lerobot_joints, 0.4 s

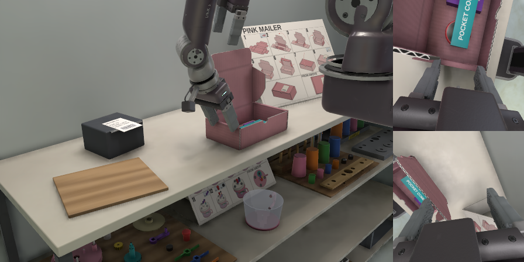R joints -21 36 2 84 -5 41 -46, 555 -9 271, 27 5 -96, 91 -34 24, 94. L joints 6 40 31 93 57 33 -147, 431 126 69, 1 -46 -89, -100 -3 1, 59. Torso joints 802. Base. Camera -221 797 404, 70 -62 -36, -67 -74 -3
{"right_j1.pos": -21.3, "right_j2.pos": 36.5, "right_j3.pos": 2.3, "right_j4.pos": 84.4, "right_j5.pos": -4.9, "right_j6.pos": 41.1, "right_j7.pos": -45.8, "right_grip.pos": 100, "left_j1.pos": 6.1, "left_j2.pos": 39.6, "left_j3.pos": 31.2, "left_j4.pos": 92.5, "left_j5.pos": 57.1, "left_j6.pos": 33.0, "left_j7.pos": -147.0, "left_grip.pos": 63, "t1.pos": 801.6, "forward.pos": 0.0, "left.pos": 0.0, "turn_left.pos": 0.0}

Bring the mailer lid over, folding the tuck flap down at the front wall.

{"right_j1.pos": -21.2, "right_j2.pos": 37.1, "right_j3.pos": 2.1, "right_j4.pos": 83.6, "right_j5.pos": -4.7, "right_j6.pos": 41.6, "right_j7.pos": -46.1, "right_grip.pos": 100, "left_j1.pos": 5.3, "left_j2.pos": 40.4, "left_j3.pos": 32.7, "left_j4.pos": 91.6, "left_j5.pos": 59.3, "left_j6.pos": 30.8, "left_j7.pos": -149.4, "left_grip.pos": 63, "t1.pos": 800.3, "forward.pos": 0.0, "left.pos": -0.1, "turn_left.pos": 0.0}
